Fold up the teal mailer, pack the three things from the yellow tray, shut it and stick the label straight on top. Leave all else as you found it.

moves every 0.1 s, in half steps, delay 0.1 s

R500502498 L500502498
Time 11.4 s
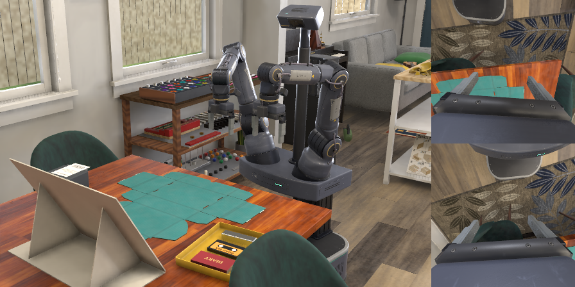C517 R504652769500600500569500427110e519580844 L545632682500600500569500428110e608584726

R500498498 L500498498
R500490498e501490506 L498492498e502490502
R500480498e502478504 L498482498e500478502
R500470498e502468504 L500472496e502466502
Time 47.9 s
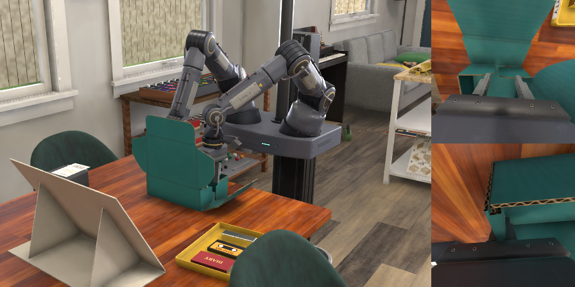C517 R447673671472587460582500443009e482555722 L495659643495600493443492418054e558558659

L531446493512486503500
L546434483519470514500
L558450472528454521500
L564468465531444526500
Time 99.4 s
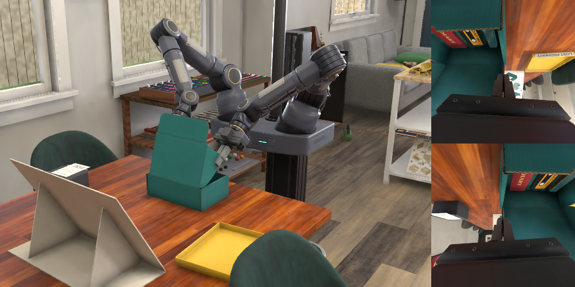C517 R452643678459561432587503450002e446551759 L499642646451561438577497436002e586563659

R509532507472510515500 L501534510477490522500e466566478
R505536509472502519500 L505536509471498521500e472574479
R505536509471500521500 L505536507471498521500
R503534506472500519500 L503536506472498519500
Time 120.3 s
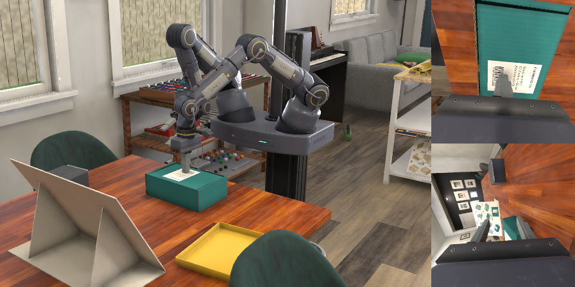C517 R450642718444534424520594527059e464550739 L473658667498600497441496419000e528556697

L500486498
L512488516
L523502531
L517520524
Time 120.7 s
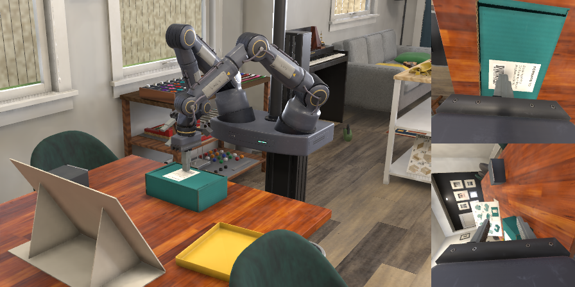C517 R450642718444534424520594527059e464550739 L475656668498600497441497419000e529553698

L505528507
L498522498
L498514496
L498496496
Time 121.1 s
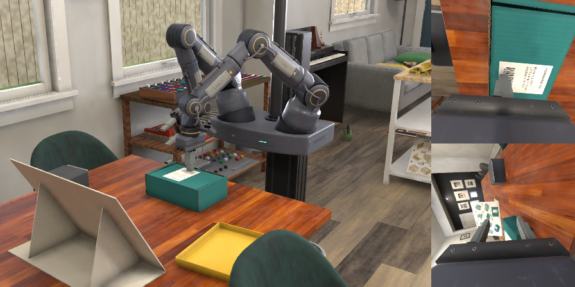C517 R450642718444534424520594527059e464550739 L477658672498600497441497419000e530552699

L500472496500500500540e520462522
L516438500504500504540e544438523
L538418504506500505540e568420518
L562424507507500507540e589414512
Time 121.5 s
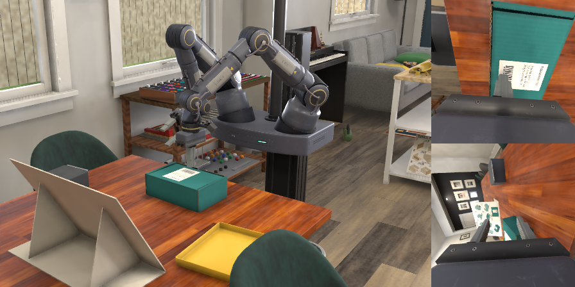C517 R450642718444534424520594527059e464550739 L478652672497600498441497420000e533548701

L579440511509500507540
L589450514509500505540
L591452514507500505528
L591454514507500505500
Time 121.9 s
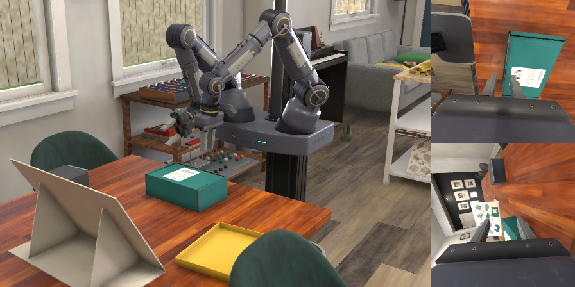C517 R450642718444534424520594527059e464550739 L494637675492600503441498419036e551533701

L587456514507500505500
L553474508506500503500
L518494502
hold
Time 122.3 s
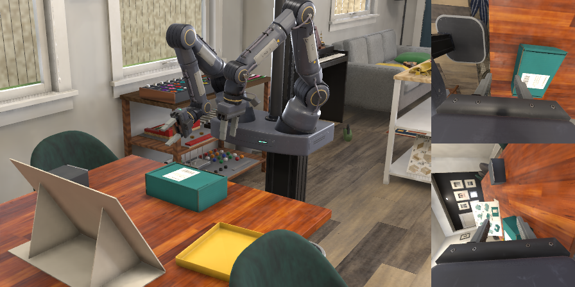C517 R450642718444534424520594527059e464550739 L510629678488599508441499419050e568525703

hold
L498502496
hold
hold
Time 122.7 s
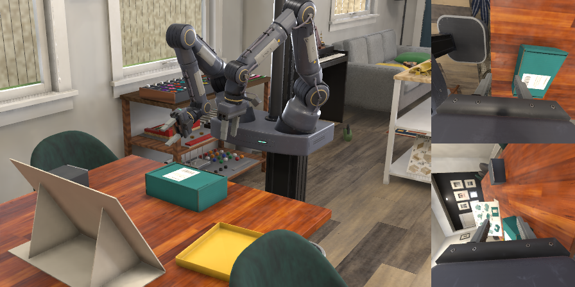C517 R450642718444534424520594527059e464550739 L510629678489599508441500419050e568525703

hold
hold
hold
hold
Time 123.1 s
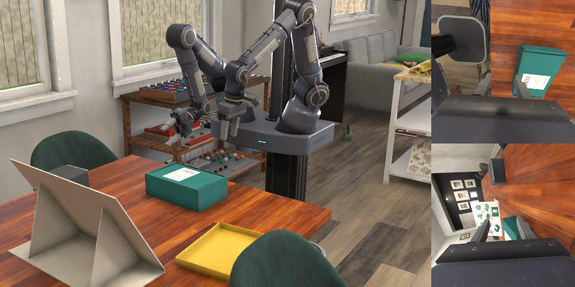C517 R450642718444534424520594527059e464550739 L511629678489599508441500419050e568525703

hold
hold
hold
hold
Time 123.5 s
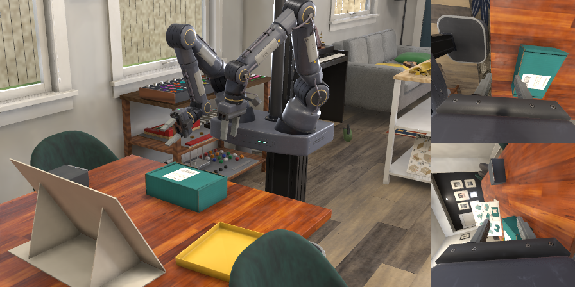C517 R450642718444534424520594527059e464550739 L510629678489599508441500419050e568525703

done
